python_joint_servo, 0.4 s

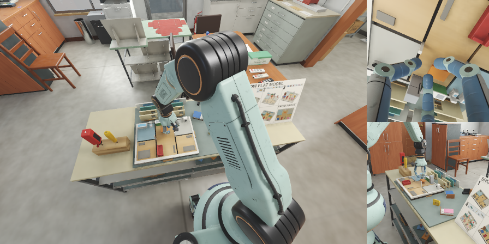R joints -26 38 104 -8 36 -51, 439 210 117, -1 -5 -100, 11 99 -5, 24, tips 0 -20 147, 17 10 147, -17 10 146. Torso joints 314. Base. Camera 39 198 774, 55 -9 -83, -17 -99 0
arm.servo_j([-0.459, 0.660, 1.816, -0.138, 0.624, -0.890])
arm.gripper.move(0.024)
arm.move_thumb(0.000, -0.020, 0.147)
arm.move_index(0.017, 0.010, 0.147)
arm.move_middle(-0.017, 0.010, 0.146)
torso.move(0.314)
base.move(0.000, 0.000, 0.000)

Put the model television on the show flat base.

arm.servo_j([-0.248, 0.749, 1.604, -0.093, 0.722, -1.022])
